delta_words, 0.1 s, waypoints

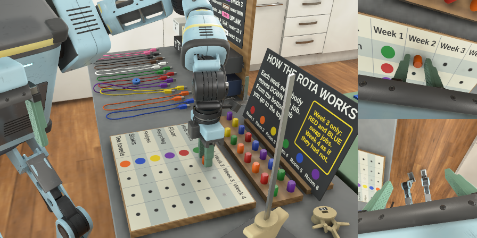R -247 264 356, 0 100 0, -69 0 -72, 110. L 64 527 692, 0 100 0, 29 0 -96, 30. Base. Camera 1307, -1 51 86, 100 1 0

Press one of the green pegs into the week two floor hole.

R right 0 L up 20 tipaway 0 B500500500
